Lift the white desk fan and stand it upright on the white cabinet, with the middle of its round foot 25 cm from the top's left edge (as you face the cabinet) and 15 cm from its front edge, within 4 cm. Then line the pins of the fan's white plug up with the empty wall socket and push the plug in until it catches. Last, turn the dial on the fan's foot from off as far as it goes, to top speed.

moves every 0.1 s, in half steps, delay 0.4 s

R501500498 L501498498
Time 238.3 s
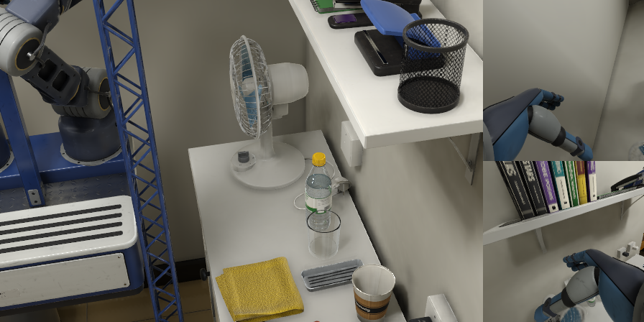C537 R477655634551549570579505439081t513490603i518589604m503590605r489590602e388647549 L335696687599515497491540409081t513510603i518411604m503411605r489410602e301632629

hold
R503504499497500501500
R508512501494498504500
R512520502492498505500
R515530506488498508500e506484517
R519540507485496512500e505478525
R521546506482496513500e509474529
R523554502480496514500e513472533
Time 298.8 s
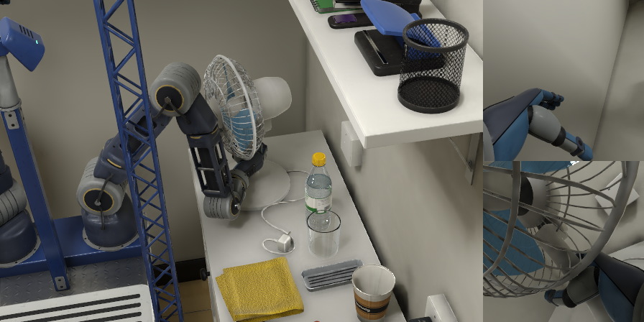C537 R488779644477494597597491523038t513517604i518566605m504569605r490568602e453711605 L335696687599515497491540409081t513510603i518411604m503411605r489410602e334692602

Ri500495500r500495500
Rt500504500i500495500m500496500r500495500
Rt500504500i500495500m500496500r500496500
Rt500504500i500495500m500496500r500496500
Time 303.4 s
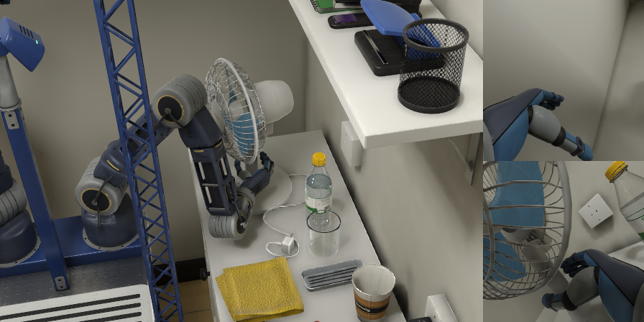C537 R493780625477494597597491523052t513507604i517572605m504571605r490572602e456714597 L335696687599515497491540409081t513510603i518411604m503411605r489410602e334692602

R506498421474526507500e480484503
R504500427475526505500e484484509
R505502429473526505500e490488511
R507502430472526507500e494490515
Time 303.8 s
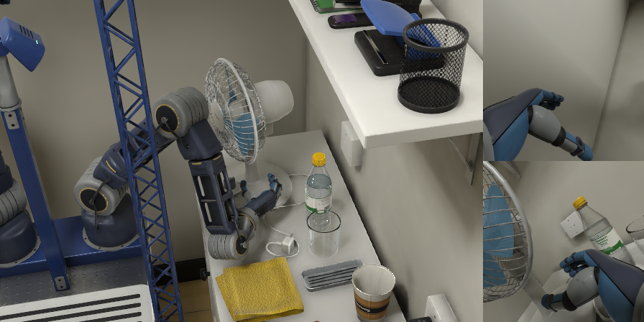C537 R497781604486503599599495515055t513506604i518572605m504573605r490573602e455716589 L335696687599515497491540409081t513510603i518411604m503411605r489410602e334692602

R507506436472526507500e493490514
R509510441475526505500e494492515
R512514445475526505500e505500521
R512518449473526505500e508500524
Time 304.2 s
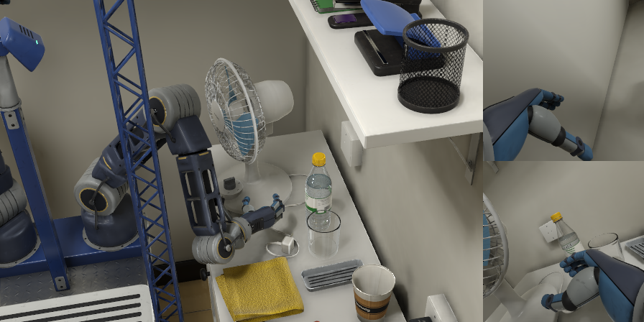C537 R499782587504523597600500496055t513506604i518572605m504573605r490573602e451712590 L335696687599515497491540409081t513510603i518411604m503411605r489410602e334692602

R513520454472526507500
R513520458475526505500
R512516462479522505500
R509512469483516505500
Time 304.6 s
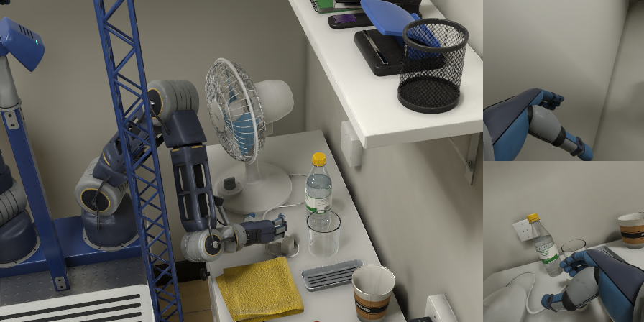C537 R501785574521542588597502476055t513506604i518572605m504573605r490573602e451711593 L335696687599515497491540409081t513510603i518411604m503411605r489410602e334692602

R506510479489512502500
R504506489493506502500
R501502496
hold
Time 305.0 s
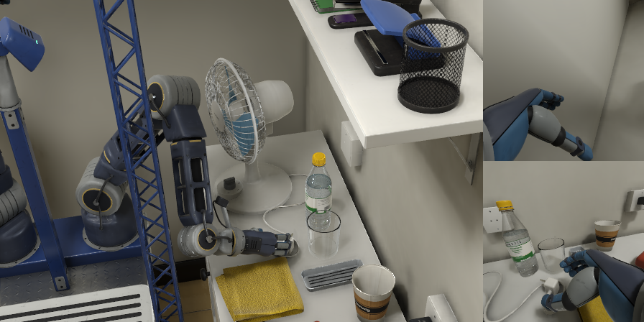C537 R504790565534558574591500459055t513506604i518572605m504573605r490573602e451711597 L335696687599515497491540409081t513510603i518411604m503411605r489410602e334692602

hold
Ri500501500m500499500
Rt500496501i499505501m500489497r500494499
Rt500490501i497511501m500471483r500477491
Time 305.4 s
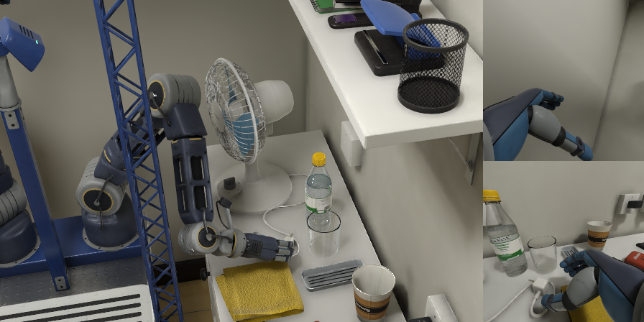C537 R506791562536563568589498454055t513506604i518572605m504573605r490573602e452711598 L335696687599515497491540409081t513510603i518411604m503411605r489410602e334692602

Rt500486499i495514499m501467468r501462472
Rt500488498i496511498m502475465r502467458
Rm502489475r502483463
hold
Rm500499494
Rm500500496r500500498
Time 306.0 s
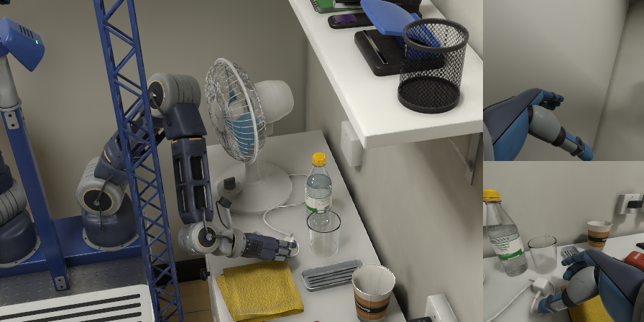C537 R506791562536563568589498454056t513495605i515585605m504542583r490543586e452710598 L335696687599515497491540409081t513510603i518411604m503411605r489410602e334692602

R502500501497504501500t500502501i499498501
R504502506497510503500
R504502512496512505500t500505501i500496501
R504502512493514506500t500504501i500496501
